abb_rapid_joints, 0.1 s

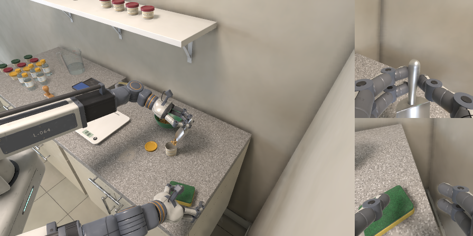R joints -19 78 20 28 -28 58, 619 89 92, 66 47 -58, 56 -83 -4, 64, tips 0 -41 145, 12 40 147, -12 40 147. L joints 36 82 96 72 -67 11, 659 344 174, 79 -51 -33, -48 -86 19, 7, tips 0 12 145, 12 -13 146, -12 -12 146. Torso joints 685. Camera 530 -238 735, 11 74 -67, 99 -15 0
T_ROB_R: MoveAbsJ [-19.5,78.3,20.2,28.4,-27.8,57.6], vmax, fine, tool0;
T_ROB_R: g_MoveTo 63.9;
T_ROB_R: Set_thumb [0.0,-41.1,145.2];
T_ROB_R: Set_index [11.5,40.0,146.9];
T_ROB_R: Set_middle [-11.5,39.8,146.8];
T_ROB_L: MoveAbsJ [35.7,82.4,96.0,72.2,-67.5,11.3], vmax, fine, tool0;
T_ROB_L: g_MoveTo 6.9;
T_ROB_L: Set_thumb [0.0,11.7,145.0];
T_ROB_L: Set_index [11.5,-13.0,145.8];
T_ROB_L: Set_middle [-11.5,-11.6,145.9];
Set_torso [684.5];

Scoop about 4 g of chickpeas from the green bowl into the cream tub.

T_ROB_R: g_MoveTo 63.4;
T_ROB_R: Set_thumb [0.0,-41.3,145.2];
T_ROB_R: Set_index [11.5,40.1,146.9];
T_ROB_R: Set_middle [-11.5,40.1,146.8];
T_ROB_L: MoveAbsJ [37.1,79.3,79.9,81.4,-66.0,1.3], vmax, fine, tool0;
T_ROB_L: g_MoveTo 0.0;
T_ROB_L: Set_thumb [0.0,-16.7,128.8];
T_ROB_L: Set_index [11.5,13.1,132.7];
T_ROB_L: Set_middle [-11.5,12.6,133.0];
